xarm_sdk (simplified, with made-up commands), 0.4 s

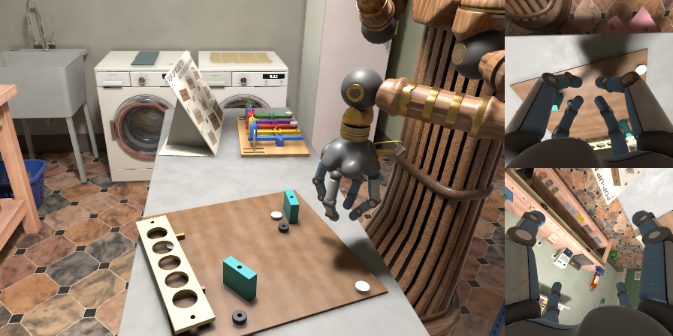R 773 -204 614, 57 3 -82, -1 100 3, 195, tips 0 -110 179, 109 0 179, 0 109 179, -109 0 179. L 497 398 115, 1 -1 -100, -59 81 -1, 41, tips 0 30 178, 30 0 179, 0 -30 178, -31 0 179. Base. Camera 897 1077 611, -23 -85 -46, -97 25 3
right.set_servo_cartesian([773.3, -203.6, 613.9, 177.9, 34.8, 179.2])
right.set_gripper_position(850)
right.move_thumb(0.0, -109.6, 178.9)
right.move_index(109.4, 0.0, 179.0)
right.move_middle(0.0, 109.4, 179.0)
right.move_ring(-109.4, 0.0, 179.0)
left.set_servo_cartesian([497.0, 397.5, 115.5, -179.2, 0.0, -143.6])
left.set_gripper_position(177)
left.move_thumb(0.0, 30.3, 178.5)
left.move_index(30.4, 0.0, 178.7)
left.move_middle(0.1, -29.9, 178.5)
left.move_ring(-30.6, -0.1, 178.7)
base.move(0.0, 0.0, 0.0)

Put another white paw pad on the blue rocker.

right.set_servo_cartesian([773.6, -203.8, 614.4, 177.8, 34.9, 179.2])
left.set_servo_cartesian([503.8, 507.3, 113.7, -179.8, 0.2, -143.1])
left.move_thumb(0.0, 30.4, 178.5)
left.move_index(30.6, 0.0, 178.7)
left.move_middle(0.0, -30.0, 178.5)
left.move_ring(-30.7, 0.0, 178.6)
base.move(0.0, -0.2, 0.0)
